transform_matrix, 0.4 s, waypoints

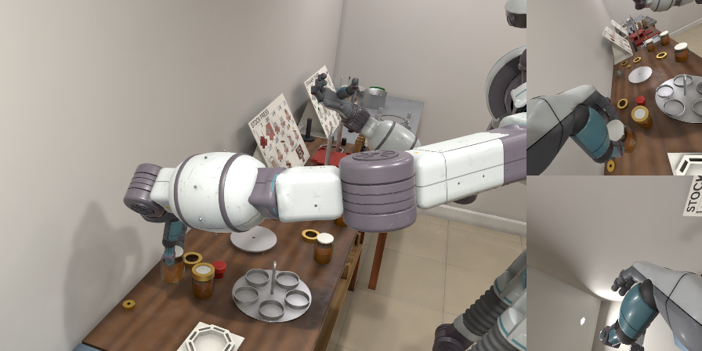R 576 -255 457, -29 65 70, 91 41 -1, 81, tips 21 7 153, 33 108 154, 9 108 155. L 792 437 177, 0 -1 -100, -33 94 -1, 40, tips 22 -28 153, 34 -88 155, 9 -88 154. Base. Camera 307 1305 862, 27 -86 -43, -94 -33 7
right matrix: 0.293 0.912 -0.288 0.576 -0.640 0.411 0.650 -0.255 0.711 -0.006 0.704 0.457; gripper: 0.081; thumb: 0.021 0.007 0.153; index: 0.033 0.108 0.154; middle: 0.009 0.108 0.155
left matrix: -0.944 -0.329 0.000 0.792 -0.329 0.944 -0.007 0.437 0.003 -0.006 -1.000 0.177; gripper: 0.040; thumb: 0.022 -0.028 0.153; index: 0.034 -0.088 0.155; middle: 0.009 -0.088 0.154
base: 0.000 0.000 0.000

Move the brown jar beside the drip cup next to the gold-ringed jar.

right matrix: 0.293 0.911 -0.289 0.576 -0.641 0.411 0.649 -0.255 0.710 -0.005 0.704 0.458; index: 0.033 0.109 0.154
left matrix: -0.944 -0.329 -0.002 0.788 -0.329 0.944 -0.002 0.463 0.003 -0.001 -1.000 0.113; gripper: 0.025; thumb: 0.023 -0.049 0.148; index: 0.033 -0.078 0.153; middle: 0.009 -0.078 0.151
